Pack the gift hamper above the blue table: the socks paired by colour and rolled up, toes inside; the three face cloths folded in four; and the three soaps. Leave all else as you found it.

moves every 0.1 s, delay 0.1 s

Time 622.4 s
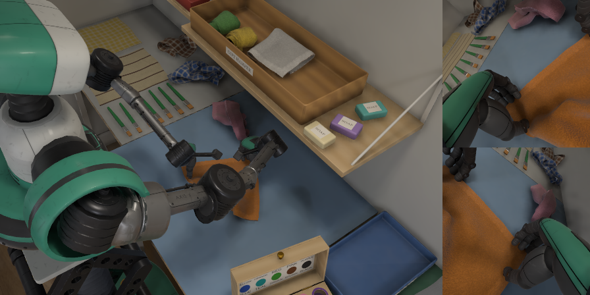C549 R526767465500600500460500592040t515520624i521574625m504574626r487575622l473577610e501684378 L479767461500600500502500400038t515480624i521427625m504426625r488426622l472424609e418687485

R500500500 L500501500
hold
R500501500
R500502500 L500502500
R500502500
R500502501
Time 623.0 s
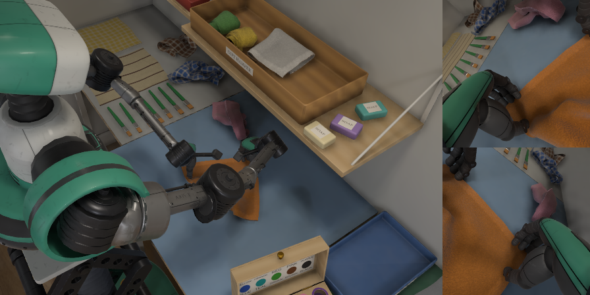C549 R526767465500600500460500592040t515520624i521574625m504574626r487575622l473577610e500685379 L479767461500600500502500400038t515480624i521427625m504427625r488426622l472424609e419687485

R500503500
R500503500t500502500i500498500m500498500r500498500l500499500 Lt500498500i500502500m500502501r500503500l500503500
R500503500t500504500r500494500l500494500 Lt500496499m500501500r500506500l500506500
R500503500500500500500t501511498i499495499m500497499 Lt501489498i500506499m500502499
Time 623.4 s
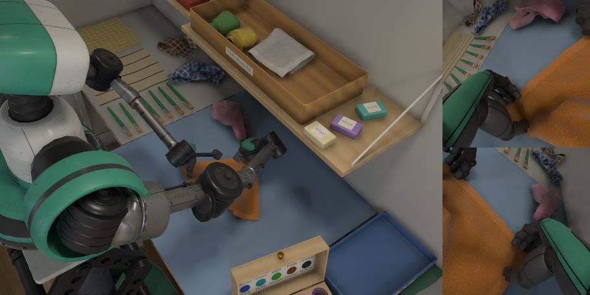C549 R526768465500600500460500592037t515521624i521573625m504573625r487572622l473575610e499685380 L479767461500600500502500400036t515479624i521428625m504427625r488429622l472427609e419687485

Rt501517497i499492499m500495499 L500503500t501483496i500509498m500504498r500504500l500504500
R501502499t501515497i500492499r500498500l500498500 Lt501485497i500509498m500504499
Rt501510498i500493499m500495500r500497500l500497500 Lt501490498i500506499m500504500r500502500l500503500
R501502499t500504499m500496500r500496500l500496500 Lt500494499i500505499m500504500r500503500l500503500
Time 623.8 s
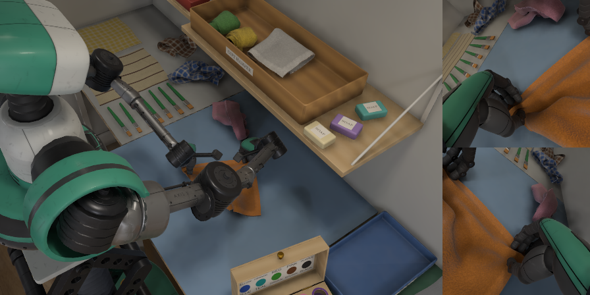C549 R526768465499600500460500592014t516538621i521565624m504568624r487568622l473570610e499685380 L479767461500600500502500400013t516462621i521437624m504432624r488433622l472431609e419687485

Rt499499501i500498500r500495500l500495500 Lt500498500i500503500r500504500l500504500
Rt499496502 L499502499t499502501i500501500l500503500
R501502498t499495502i500500501r500497500l500497500 Lt499505502i500499501m500501501r500503500l500503500
R501503498t500495502m500499501 Lt499506502
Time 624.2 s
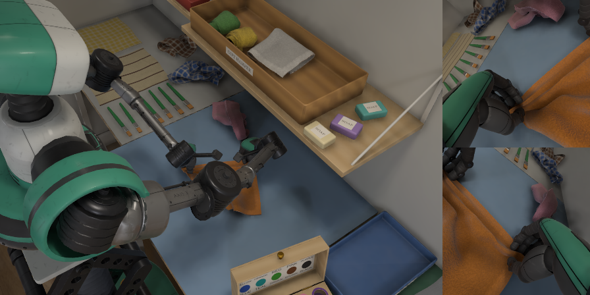C549 R526768465499600500460500592014t516536622i521564624m504565624r487563622l473565610e499685380 L479767461500600500502500400010t516461621i521439624m504435624r488437622l472435609e419687485

Rt500496501r500498500l500498500 Lt499505502r500502500l500502500
L499503500t500504501i500499501m500500501
R501503499t500496501i500501501m500501501r500501500l500501500 Lt500504501i500498501r499500500l500499500
Rt500495501i500502501m500502501r500505500l500504500 Lt500505501i500497501m500499501r499497500l500496500
